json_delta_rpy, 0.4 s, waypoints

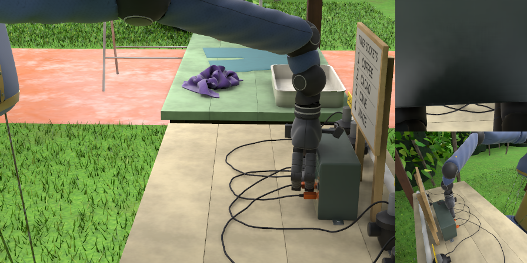R 928 135 45, 0 2 -100, 6 -100 -2, 14, tips 0 -19 159, 15 17 160, -15 18 160. Camera 1084 -1346 664, -26 91 -31, 96 27 -1

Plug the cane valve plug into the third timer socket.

{"arm": {"position": {"x": -0.7, "y": -0.6, "z": 10.4}, "rotation": {"roll": 0.1, "pitch": 0.1, "yaw": 0.0}, "thumb": {"thumb_x": 0.0, "thumb_y": 0.2, "thumb_z": -0.2}, "index": {"index_x": 0.0, "index_y": 0.2, "index_z": 0.1}, "middle": {"middle_x": 0.0, "middle_y": -0.5, "middle_z": 0.0}}}
